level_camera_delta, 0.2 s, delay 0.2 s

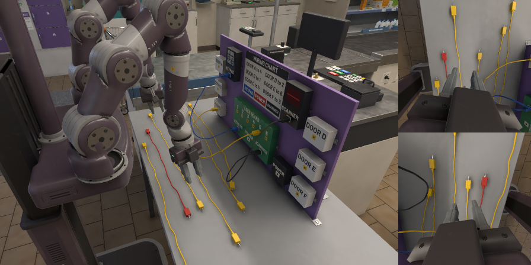R -22 585 633, 21 97 -9, -80 12 -59, 34. L -191 548 1031, 11 95 30, 98 -16 15, 34. Base. Camera 1537, 0 55 84, 100 0 0

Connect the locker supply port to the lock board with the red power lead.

R477526442476522499500 L445561501509477519500 B500500500
